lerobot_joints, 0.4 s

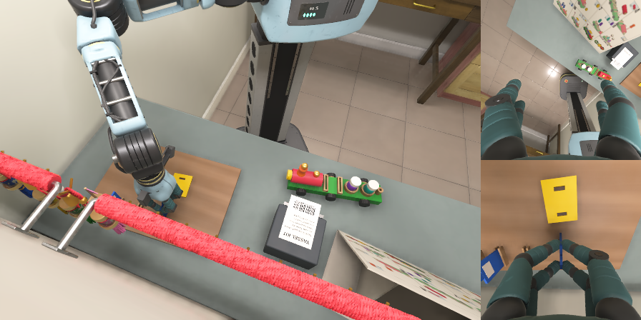R joints 95 85 -114 97 86 -69 -46, 419 -480 845, 4 -2 -100, 51 86 0, 0, tips 19 -7 131, 19 7 131, -19 8 130, -19 -7 131. L joints 140 12 -138 41 -35 108 -73, 539 205 1262, 0 0 -100, 0 -100 0, 112, tips 19 66 131, 19 -66 131, -19 -66 131, -19 66 131. Torso joints 685. Base. Camera 694 -369 1463, -49 14 -86, 23 97 3
{"right_j1.pos": 94.5, "right_j2.pos": 85.0, "right_j3.pos": -113.5, "right_j4.pos": 97.0, "right_j5.pos": 85.9, "right_j6.pos": -68.8, "right_j7.pos": -46.2, "right_grip.pos": 0, "right_thumb_x.pos": 18.6, "right_thumb_y.pos": -7.0, "right_thumb_z.pos": 131.0, "right_index_x.pos": 18.6, "right_index_y.pos": 7.5, "right_index_z.pos": 131.5, "right_middle_x.pos": -18.6, "right_middle_y.pos": 7.8, "right_middle_z.pos": 130.3, "right_ring_x.pos": -18.6, "right_ring_y.pos": -7.1, "right_ring_z.pos": 130.5, "left_j1.pos": 139.6, "left_j2.pos": 11.7, "left_j3.pos": -138.2, "left_j4.pos": 41.3, "left_j5.pos": -35.2, "left_j6.pos": 108.1, "left_j7.pos": -73.0, "left_grip.pos": 100, "left_thumb_x.pos": 18.6, "left_thumb_y.pos": 66.1, "left_thumb_z.pos": 131.0, "left_index_x.pos": 18.6, "left_index_y.pos": -66.1, "left_index_z.pos": 131.0, "left_middle_x.pos": -18.6, "left_middle_y.pos": -66.1, "left_middle_z.pos": 131.0, "left_ring_x.pos": -18.6, "left_ring_y.pos": 66.1, "left_ring_z.pos": 131.0, "t1.pos": 684.9, "forward.pos": 0.0, "left.pos": 0.0, "turn_left.pos": 0.0}

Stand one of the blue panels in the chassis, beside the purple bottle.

{"right_j1.pos": 97.4, "right_j2.pos": 84.7, "right_j3.pos": -109.7, "right_j4.pos": 105.7, "right_j5.pos": 84.5, "right_j6.pos": -75.8, "right_j7.pos": -38.1, "right_grip.pos": 0, "right_thumb_x.pos": 18.6, "right_thumb_y.pos": 5.8, "right_thumb_z.pos": 124.4, "right_index_x.pos": 18.6, "right_index_y.pos": -14.1, "right_index_z.pos": 120.4, "right_middle_x.pos": -18.6, "right_middle_y.pos": -9.5, "right_middle_z.pos": 120.8, "right_ring_x.pos": -18.6, "right_ring_y.pos": 10.1, "right_ring_z.pos": 121.1, "left_j1.pos": 139.7, "left_j2.pos": 11.9, "left_j3.pos": -138.2, "left_j4.pos": 41.4, "left_j5.pos": -35.2, "left_j6.pos": 108.0, "left_j7.pos": -73.0, "left_grip.pos": 100, "left_thumb_x.pos": 18.6, "left_thumb_y.pos": 66.1, "left_thumb_z.pos": 131.0, "left_index_x.pos": 18.6, "left_index_y.pos": -66.1, "left_index_z.pos": 131.0, "left_middle_x.pos": -18.6, "left_middle_y.pos": -66.1, "left_middle_z.pos": 131.0, "left_ring_x.pos": -18.6, "left_ring_y.pos": 66.1, "left_ring_z.pos": 131.0, "t1.pos": 685.0, "forward.pos": -0.1, "left.pos": 0.1, "turn_left.pos": 0.0}
